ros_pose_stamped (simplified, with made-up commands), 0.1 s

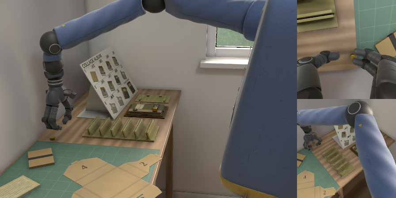R 932 -43 56, -1 0 -100, -18 98 0, 34, tips 0 -29 159, 15 28 161, -15 27 161. Base. Camera -86 861 654, 51 -79 -35, -85 -53 -2
pose: {position: {x: 0.9318, y: -0.0431, z: 0.0564}, orientation: {x: 0.091, y: -0.996, z: 0.001, w: 0.005}}
gripper: {position: 0.0343}
thumb: {thumb_x: 0.0000, thumb_y: -0.0292, thumb_z: 0.1589}
index: {index_x: 0.0152, index_y: 0.0279, index_z: 0.1607}
middle: {middle_x: -0.0152, middle_y: 0.0273, middle_z: 0.1607}
base: {forward: 0.0000, left: 0.0000, turn_left: 0.000}

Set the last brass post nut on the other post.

pose: {position: {x: 0.9557, y: -0.0155, z: 0.0418}, orientation: {x: 0.160, y: -0.987, z: 0.002, w: 0.002}}
gripper: {position: 0.0346}
thumb: {thumb_x: 0.0000, thumb_y: -0.0291, thumb_z: 0.1589}
index: {index_x: 0.0152, index_y: 0.0280, index_z: 0.1606}
middle: {middle_x: -0.0152, middle_y: 0.0274, middle_z: 0.1606}
